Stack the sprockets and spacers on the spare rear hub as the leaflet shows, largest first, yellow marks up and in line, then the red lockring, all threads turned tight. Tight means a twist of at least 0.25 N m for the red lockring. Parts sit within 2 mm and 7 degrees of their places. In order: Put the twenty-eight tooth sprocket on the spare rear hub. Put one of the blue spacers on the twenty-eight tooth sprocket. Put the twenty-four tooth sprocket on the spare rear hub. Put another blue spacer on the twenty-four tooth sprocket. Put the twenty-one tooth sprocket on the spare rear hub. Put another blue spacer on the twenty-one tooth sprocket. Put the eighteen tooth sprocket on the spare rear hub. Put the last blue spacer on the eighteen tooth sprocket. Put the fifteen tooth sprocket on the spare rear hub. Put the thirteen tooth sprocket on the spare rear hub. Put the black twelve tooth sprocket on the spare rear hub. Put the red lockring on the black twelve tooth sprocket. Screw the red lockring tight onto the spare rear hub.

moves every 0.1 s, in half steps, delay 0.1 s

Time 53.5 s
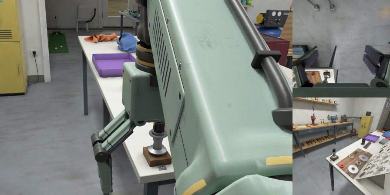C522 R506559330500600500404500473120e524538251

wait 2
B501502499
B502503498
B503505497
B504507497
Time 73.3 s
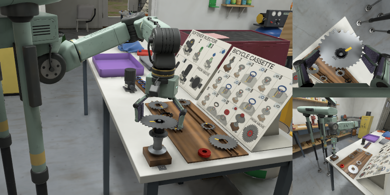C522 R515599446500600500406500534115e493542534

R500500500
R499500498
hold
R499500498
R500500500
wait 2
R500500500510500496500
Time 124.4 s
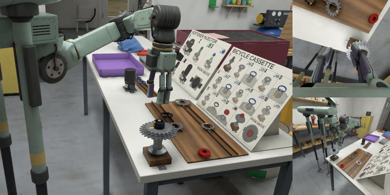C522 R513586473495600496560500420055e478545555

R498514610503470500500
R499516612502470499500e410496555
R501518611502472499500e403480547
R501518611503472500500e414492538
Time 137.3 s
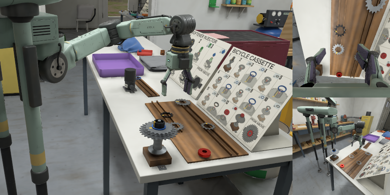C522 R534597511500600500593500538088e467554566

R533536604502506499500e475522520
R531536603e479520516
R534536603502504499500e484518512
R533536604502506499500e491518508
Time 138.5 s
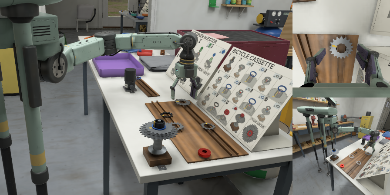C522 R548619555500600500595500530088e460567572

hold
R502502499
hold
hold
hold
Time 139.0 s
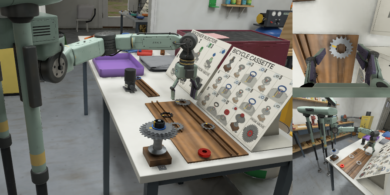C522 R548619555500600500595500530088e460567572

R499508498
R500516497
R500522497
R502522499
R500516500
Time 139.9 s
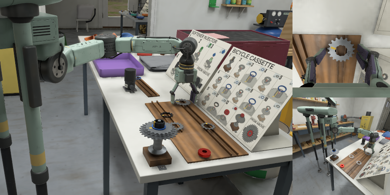C522 R548624555500600500595500530088e460570572

R500500500
hold
hold
hold
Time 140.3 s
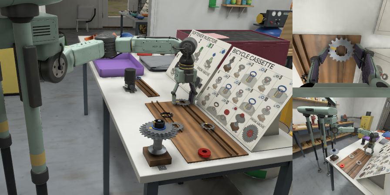C522 R548624555500600500595500530075e460570572

hold
R500500500500500500492
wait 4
R500488500
R499474498
R495456486500498500500e502476499
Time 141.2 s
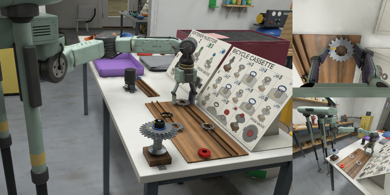C522 R548624555500600500595500530074e460569572

R491446465500496500500e499468498
R482444436500494500500e500466497
R473452417498492501500
R468458403498492501500
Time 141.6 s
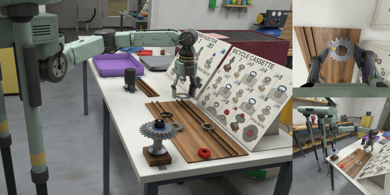C522 R546613548501600501595499532074e459564572

R469464400498492501500
R470468399498490501500e518476487
R469466397498490501500e522472483
R469466400498492501500e525472480
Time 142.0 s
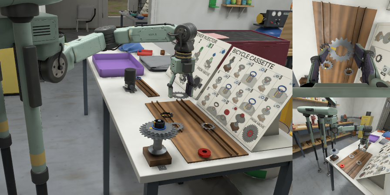C522 R540605527500600500592499539074e462559570

R469466397498492501500
R469466397498490501500
R470466399498490501500
R469466397500490500500e538466464
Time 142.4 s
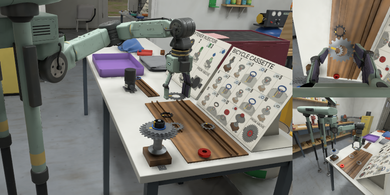C522 R533598506500600500589500545074e467554565

R469468400500492500500e538462459
R467470396498492501500e541464453
R469474397498492501500e542470450
R469480397498490501500e543472446
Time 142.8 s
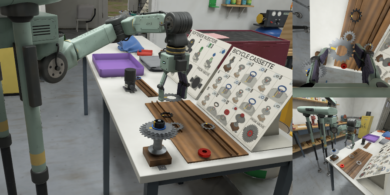C522 R526591484500600501586500551074e476547557

R467486396499490498500e544474441
R468494393499492498500e544476435
R469500400498492501500e541480435
R472508410498492501500e537486439
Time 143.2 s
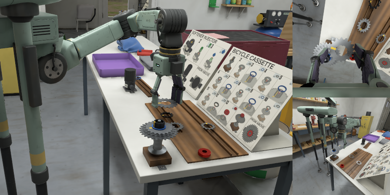C522 R520588462501600501583499556074e485540544

R478516426498492501500e529492448
R487522455
R493524480499498498500
R499518496
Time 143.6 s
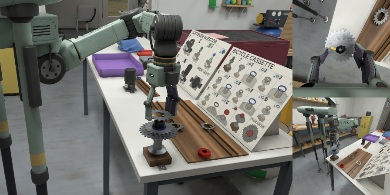C522 R515591447499600501580500561074e492538533

R500510500
R500506500
R500504500
hold
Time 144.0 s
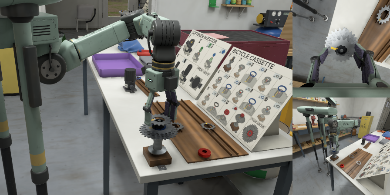C522 R515593446500600500579500561074e492540533

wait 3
R500500500
hold
hold
R501502502
R503504500
R503506500
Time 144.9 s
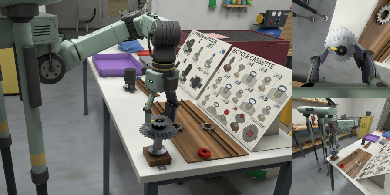C522 R515594446500600500579500561074e492540533

R500506500
hold
hold
R499500498
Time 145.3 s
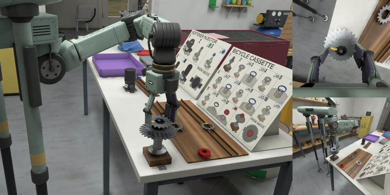C522 R515595446500600500579500561074e493540533

R499500498
hold
R498500501
R500500503
R500502503
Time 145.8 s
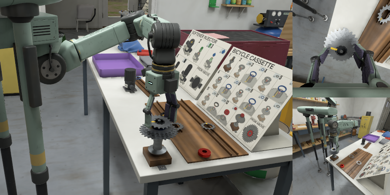C522 R515595446501600500579499561074e493540533

R498502501
hold
R500502500
hold
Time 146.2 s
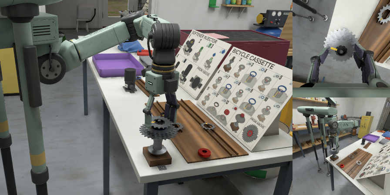C522 R515595446501600500579499561074e493541534

hold
hold
R498502501496500495500
R498506501492500491500
R498508501
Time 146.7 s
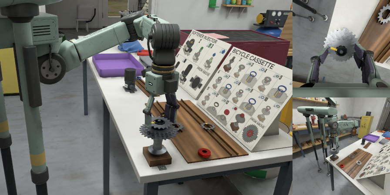C522 R515596446501600499579499561074e492541534

R500510500
R500512500
R500510500500500500510
R500504500500500500509
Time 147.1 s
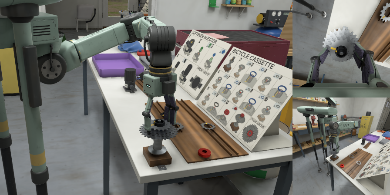C522 R515598446504600497579499561074e492543536

hold
hold
hold
hold
R500488500
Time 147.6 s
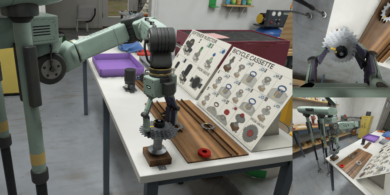C522 R515598446504600497579499561083e492543536

R498474501500500500472e494482500
R498456510e487474506
R497446524
R495454555500502500500
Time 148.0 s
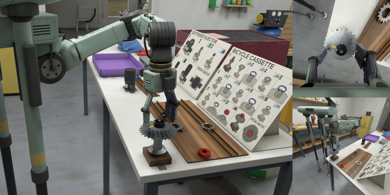C522 R515593447504600497579498561079e491540536

R493468583501504502500
R490484601501504502500
R488494608e433520582
R489500613501504502500e427524580
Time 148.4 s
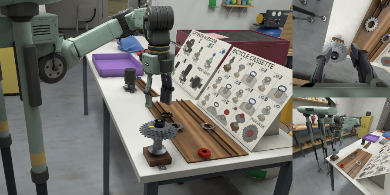C522 R513586460504600497580499559055e482540548

R488502614e424528574
R488502614501504502500e422530568
R489502613e412510558
R489502613503504503500e404498552
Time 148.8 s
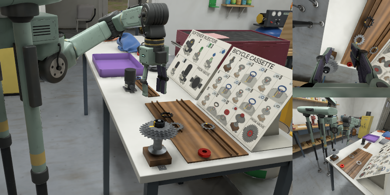C522 R511586486504600497582499557055e465546565

R488500611e408500543
R488500611503502500500e403492534
R489500613503504500500e407496528
R488500611e419508523
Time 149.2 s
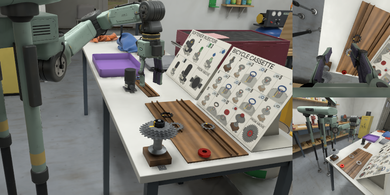C522 R508586510503600497583499555055e445546574

R489502613501504502500e415494515
R489502613e423490509
R488500611503502500500e440506507
R488500611501504502500e443502505
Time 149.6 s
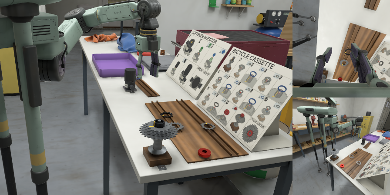C522 R506586534502600498585499553055e427546578

R489502613e445486498
R489500613503502500500e456494498
R488500611503504500500e467510502
R489500613e476512503
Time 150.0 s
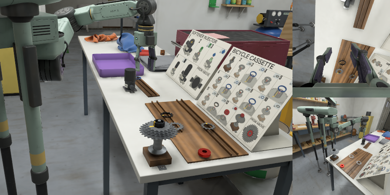C522 R503586554502600497586500551055e416546578

R490502610503502500500e479494497
R490502610503502500500e483480493
R489500613503504500500e493486495
R491500611503504500500e507504502
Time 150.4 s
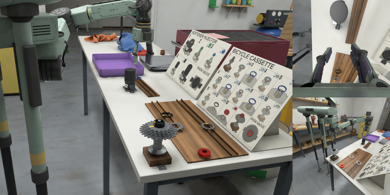C522 R501586578501600498587500549055e411546578

R491504611503504500500e514508504
R493514607e517512504
R490528607503502500500e518518505
R492546597503504500500e524526509
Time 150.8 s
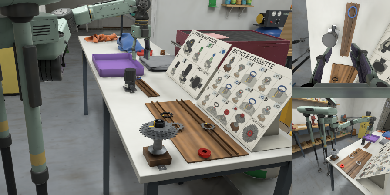C522 R498587605501600498588500547055e414547578

R494562590e524532509
R494574582503502500500e524538509
R495580573504504502500e522540507
R497580558e518538505
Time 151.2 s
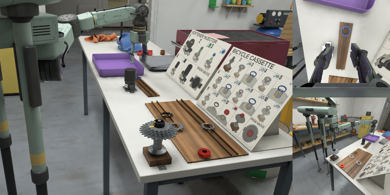C522 R495599625500600498589500545055e418554580

R500572543503502500500
R504554523
R504536507
R503520500
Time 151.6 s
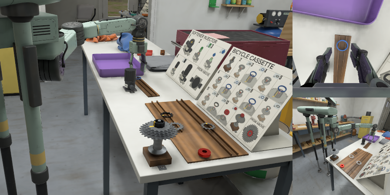C522 R494614634500600499590501543055e422561581

R502510499
hold
R500502500
R500502500
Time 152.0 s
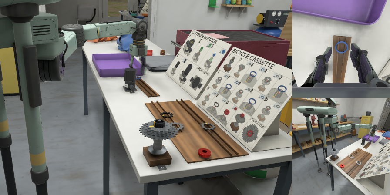C522 R495617634500600500590500543055e422563581

hold
hold
hold
R503504500
R503510500
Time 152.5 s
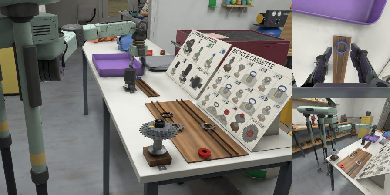C522 R495617634500600500590500543055e422563581

R501518502
R500520500
R500518500
R500514500
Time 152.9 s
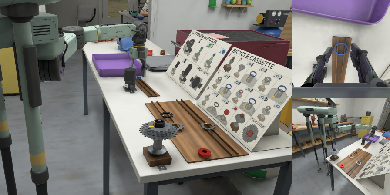C522 R495620634500600500590500543055e422564581

R500508500
R500504500
R500502500500502500481
hold
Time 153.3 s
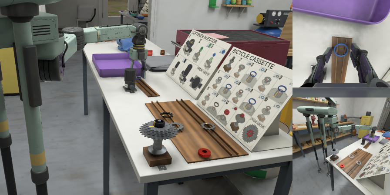C522 R495622634500600500590500543055e422566581

hold
hold
hold
hold
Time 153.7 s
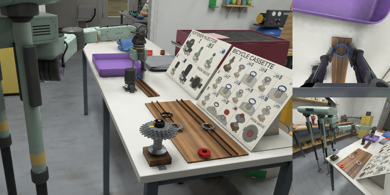C522 R495622634500600500591500542041e422566582

hold
R500500500500500500494
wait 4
R500488500
R502472496
R510454484e500472497
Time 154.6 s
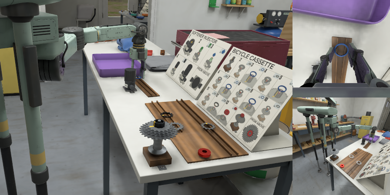C522 R495621634500600500591500542041e422565581

R521444466e502464496
R534444441
R544454419
R552462407e506478495
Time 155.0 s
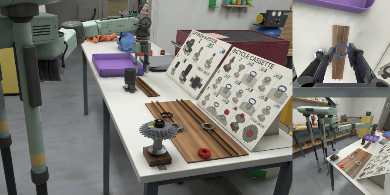C522 R499611627500600500591500542041e422559581

R551464403e514476495
R545466397e514478495
R537472396e510484496
R527478394e503488497
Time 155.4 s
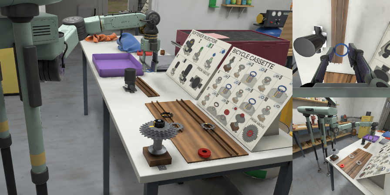C522 R510602604500600501591500542041e424555580

R516480388e500486497
R506484386e495486497
R501486388e497486497
R499488387e500486497
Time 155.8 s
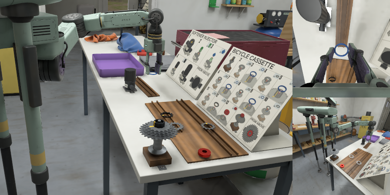C522 R513598581500600501591500542041e424551579

R498488385e507486496
R498488385e516484494
R498488388e523482493
R499486384e532480491
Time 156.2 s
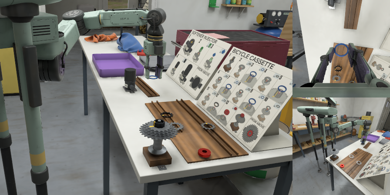C522 R513596560500600501591500542041e425548578

R499486384e536480490
R498486385e541476486
R499486387
R498488388
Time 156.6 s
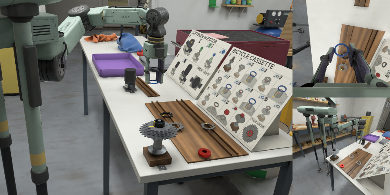C522 R513593533500600501591500542041e433543576

R499488387
R499488387
R498486385e577494470
R499486387e579496466
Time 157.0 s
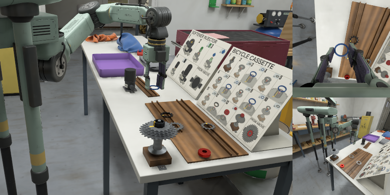C522 R512590509500600501591500542041e445538571

R499488387e581492456
R501488388e588504452
R501488388e587502445
R502492384
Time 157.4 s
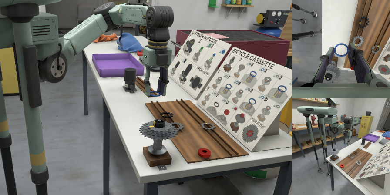C522 R512587485500600500591500542041e463537562

R502494384e583496425
R506496388e583510419
R509500389e575506416
R509510404
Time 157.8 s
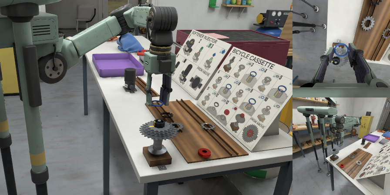C522 R513586461499600501591500542041e481537547

R507516420
R505524454
R504526480
R502520496
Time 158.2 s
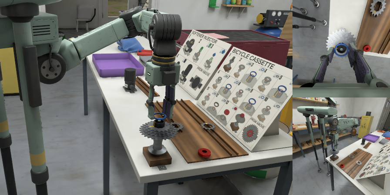C522 R515590447499600501591500542041e491537533

R500510500
R500504500
hold
R500502500
hold
